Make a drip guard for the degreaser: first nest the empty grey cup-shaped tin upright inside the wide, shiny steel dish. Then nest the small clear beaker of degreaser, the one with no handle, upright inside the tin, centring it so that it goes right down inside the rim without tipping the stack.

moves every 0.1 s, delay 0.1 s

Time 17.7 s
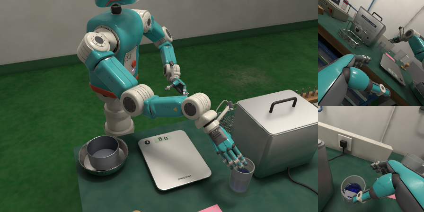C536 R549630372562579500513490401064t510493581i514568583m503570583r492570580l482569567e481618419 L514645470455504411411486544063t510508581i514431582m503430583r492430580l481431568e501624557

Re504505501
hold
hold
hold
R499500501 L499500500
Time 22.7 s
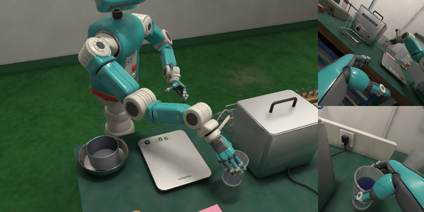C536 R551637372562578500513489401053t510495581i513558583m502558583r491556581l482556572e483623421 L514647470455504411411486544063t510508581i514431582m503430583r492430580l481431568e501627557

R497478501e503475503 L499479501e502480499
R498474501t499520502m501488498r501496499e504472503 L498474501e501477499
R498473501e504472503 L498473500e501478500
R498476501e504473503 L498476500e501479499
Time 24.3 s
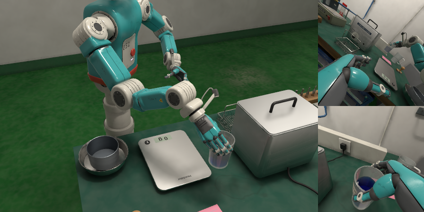C536 R537620374562578504518490402053t509495581i514558583m503558583r491556581l482556572e472616421 L514631470455504411411486544063t510508581i514431582m503430583r492430580l481431568e501611557

R448497508500494500500
R448498509500494500500
R448498510500494500500
R448498511500494500500
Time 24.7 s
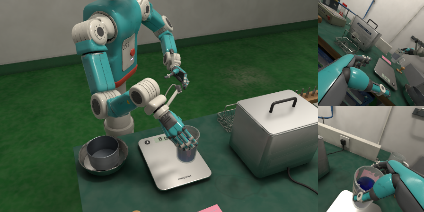C536 R516619378562578509527490404053t509495581i514558583m503558583r491556581l482556572e455624422 L514631470455504411411486544063t510508581i514431582m503430583r492430580l481431568e501611557

R449499511500494500500
R449500512500494500500
R449500513500494500500
R449501515501494500500
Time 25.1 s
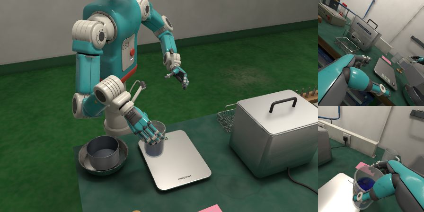C536 R494619383561578514536489407053t509495581i514558583m503558583r491556581l482556572e438628426 L514631470455504411411486544063t510508581i514431582m503430583r492430580l481431568e501611557

R450501516501494500500
R451501516500494500500
R453502515500495500500t501521501m500489498r501497500
R456503515500496500500
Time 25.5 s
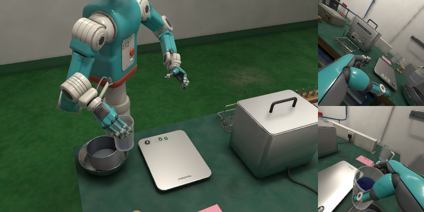C536 R473620390559578520544490411053t509495581i514558583m503558583r491556581l482556572e425628435 L514631470455504411411486544063t510508581i514431582m503430583r492430580l481431568e501611557

R465502513500497500500
R476501509500497500500
R488500504
hold
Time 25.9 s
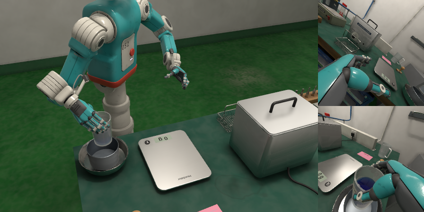C536 R458621396558578523549490413052t510496581i514558583m503558583r492556581l482556572e418627444 L514631470455504411411486544063t510508581i514431582m503430583r492430580l481431568e501611557

hold
R499510501e506504505
R499520501
R499526501
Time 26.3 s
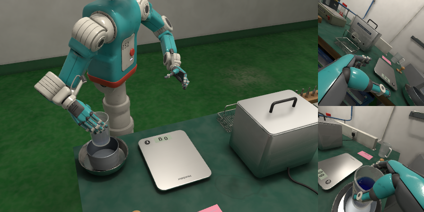C536 R458622396557578524549490414052t510496581i514558583m503558583r492556581l482556572e418627445 L514631469455504411411486544063t510508581i514431582m503430583r492430580l481431568e501611557

R499528500
R499526500
R499522501
R499517501t499520501
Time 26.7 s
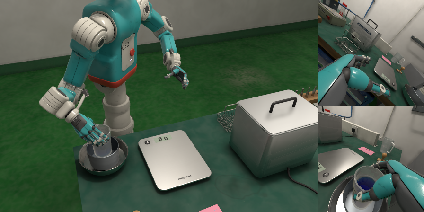C536 R458634396558578524549490414052t510496581i514558583m503558583r492556581l482556572e421629451 L514631470455504411411486544063t510508581i514431582m503430583r492430580l481431568e501611557

R499511500
R499505500
hold
hold
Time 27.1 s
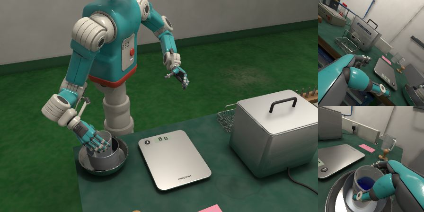C536 R458639396558578523549490414052t510496581i514558583m503558583r492556581l482556572e422630453 L514631470455504411411486544063t510508581i514431582m503430583r492430580l481431568e501611557

hold
hold
R499501500t498519502i500487500m500491499r500497500
Rt499508501i500494500m500496499r500499500
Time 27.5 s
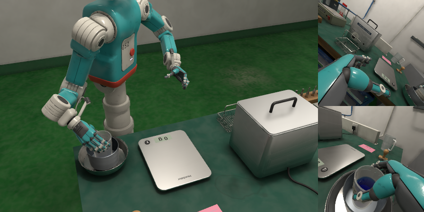C536 R458639396558578523549489414052t510496581i514558583m503558583r492556581l482556572e422630453 L514631470455504411411486544063t510508581i514431582m503430583r492430580l481431568e501611557

Rt500499500i500501500m500501500r500501500
Rt500498500i499502500m500502500r500503500l500502500
Rt500496499i499504500m500504500r500504500l500504500
Rt499492497i499512498m500516497r500515498l500513495
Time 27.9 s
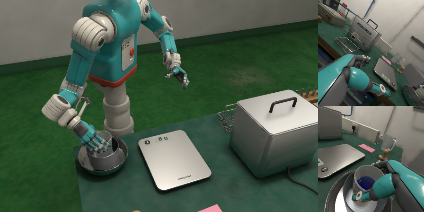C536 R458639396557578523549490414057t511494581i515561583m503560583r492558581l482556572e422630453 L514631470455504411411486544063t510508581i514431582m503430583r492430580l481431568e501611557

Rt497489494i499517494m500516496r500516497l500514493
Rt499491495m500512497r500513497
Rt500499498i500505497m500504498
Rt501503501i501499500r500502499
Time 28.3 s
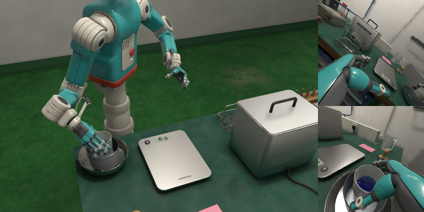C536 R458640396557578524549490414064t509483576i513576579m503575580r492574578l482569567e422630453 L514631470455504411411486544063t510508581i514431582m503430583r492430580l481431568e501611557

Rt501504502
hold
hold
R498492500
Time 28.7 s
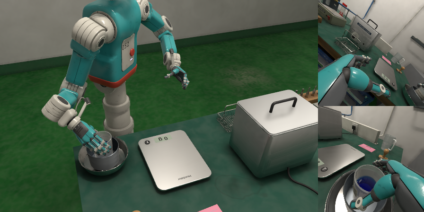C536 R457640396557578524549490414064t510486578i514575578m503576579r492576577l482570566e422630453 L514631470455504411411486544063t510508581i514431582m503430583r492430580l481431568e501611557

R496481499
R490472497l500502498
R484468496
R477465496
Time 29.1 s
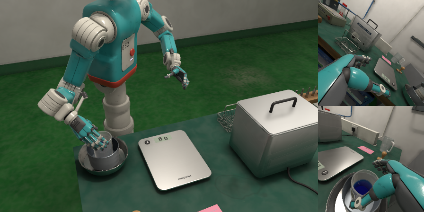C536 R456633396557578523549490414064t510486578i514575579m503576579r492576577l482571566e420629450 L514631470455504411411486544063t510508581i514431582m503430583r492430580l481431568e501611557

R471463495e483487481
R473468496
R480477497
R488487499
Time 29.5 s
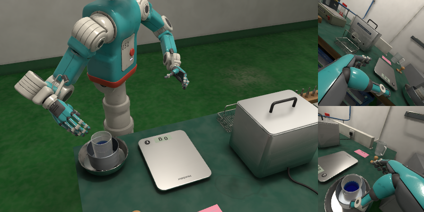C536 R445618394557578523549490414064t510486578i514575579m503576579r492576577l482571566e412623443 L514631470455504411411486544063t510508581i514431582m503430583r492430580l481431568e501611557

R495494500
hold
Rl499502498
hold
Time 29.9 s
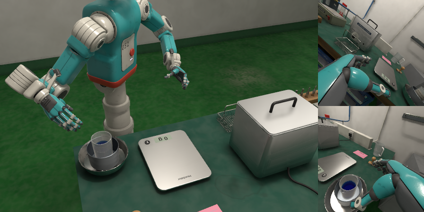C536 R442615393557578524549490414064t510486578i514575579m503576579r492576577l482572565e410621441 L514631470455504411411486544063t510508581i514431582m503430583r492430580l481431568e501611557

hold
R499500501
R499501501
hold
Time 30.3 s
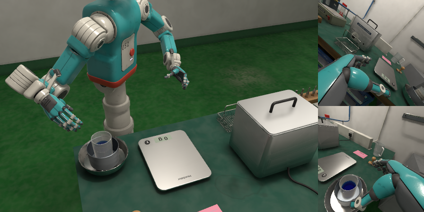C536 R442615393557578524549490414064t510486578i514575579m503576579r492576577l482572565e410621441 L514631470455504411411486544063t510508581i514431582m503430583r492430580l481431568e501611557

hold
hold
hold
hold
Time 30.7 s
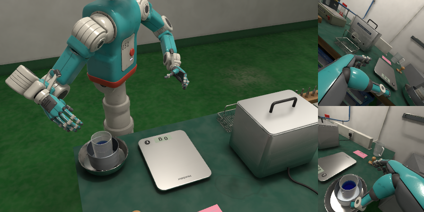C536 R442615393557578524549490414064t510486578i514575579m503576579r492576577l482573565e410622441 L514631470455504411411486544063t510508581i514431582m503430583r492430580l481431568e501611557

hold
hold
hold
hold
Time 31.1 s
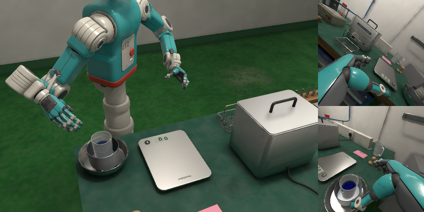C536 R442615393557578524549490414064t510486578i514575579m503576579r492576577l482573565e410622441 L514631470455504411411486544063t510508581i514431582m503430583r492430580l481431568e501611557

hold
hold
hold
hold
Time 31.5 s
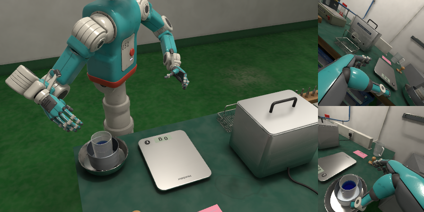C536 R442615393557578524549490414064t510486578i514575579m503576579r492576577l482573564e410622441 L514631470455504411411486544063t510508581i514431582m503430583r492430580l481431568e501611557

hold
hold
hold
hold
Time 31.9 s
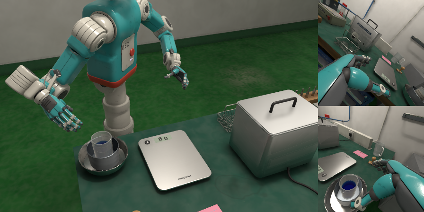C536 R442615393557578524549490414064t510486578i514575579m503576579r492576577l482573564e410622441 L514631470455504411411486544063t510508581i514431582m503430583r492430580l481431568e501611557

done
